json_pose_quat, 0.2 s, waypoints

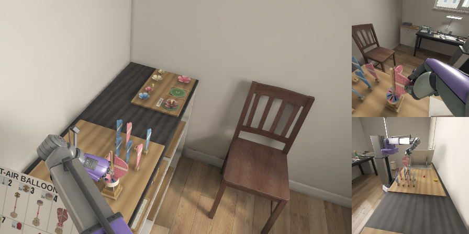R 515 -492 222, 6 -50 -87, -100 -7 -2, 0, tips 15 40 122, 23 54 121, 6 54 123, -8 29 64, -17 31 56. Base. Camera 161 88 1026, 17 -76 -63, -94 -32 13
{"arm": {"position": [0.515, -0.492, 0.222], "rotation": [0.168, 0.704, -0.662, 0.197], "gripper": 0.000, "thumb": [0.015, 0.040, 0.122], "index": [0.023, 0.054, 0.121], "middle": [0.006, 0.054, 0.123], "ring": [-0.008, 0.029, 0.064], "little": [-0.017, 0.031, 0.056]}, "base": [0.000, 0.000, 0.000]}

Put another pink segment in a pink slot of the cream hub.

{"arm": {"position": [0.516, -0.492, 0.212], "thumb": [0.015, 0.050, 0.119], "index": [0.022, 0.050, 0.120], "middle": [0.005, 0.049, 0.120], "ring": [-0.008, 0.029, 0.062], "little": [-0.016, 0.031, 0.058]}}
